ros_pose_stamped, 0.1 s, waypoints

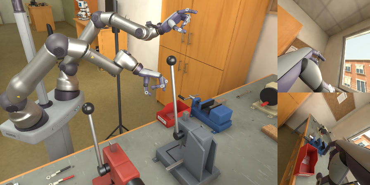R 640 104 173, 36 -17 -92, 86 44 25, 34, tips 17 13 127, 26 90 128, 5 36 99, -11 31 88. L 743 262 505, 88 -47 -6, -36 -59 -73, 54, tips 17 1 137, 27 -103 138, 5 -36 98, -11 -31 88. Camera 823 -764 677, -27 82 -50, 95 32 1
right_pose: {position: {x: 0.6403, y: 0.1037, z: 0.1731}, orientation: {x: 0.528, y: 0.825, z: 0.026, w: 0.200}}
right_gripper: {position: 0.0340}
right_thumb: {thumb_x: 0.0170, thumb_y: 0.0127, thumb_z: 0.1274}
right_index: {index_x: 0.0263, index_y: 0.0899, index_z: 0.1285}
right_middle: {middle_x: 0.0055, middle_y: 0.0364, middle_z: 0.0985}
right_ring: {ring_x: -0.0109, ring_y: 0.0308, ring_z: 0.0883}
left_pose: {position: {x: 0.7429, y: 0.2619, z: 0.5047}, orientation: {x: -0.577, y: 0.441, z: -0.678, w: 0.111}}
left_gripper: {position: 0.0539}
left_thumb: {thumb_x: 0.0168, thumb_y: 0.0009, thumb_z: 0.1368}
left_index: {index_x: 0.0272, index_y: -0.1030, index_z: 0.1384}
left_middle: {middle_x: 0.0055, middle_y: -0.0362, middle_z: 0.0984}
left_ring: {ring_x: -0.0109, ring_y: -0.0306, ring_z: 0.0878}

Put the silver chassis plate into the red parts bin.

finished: true
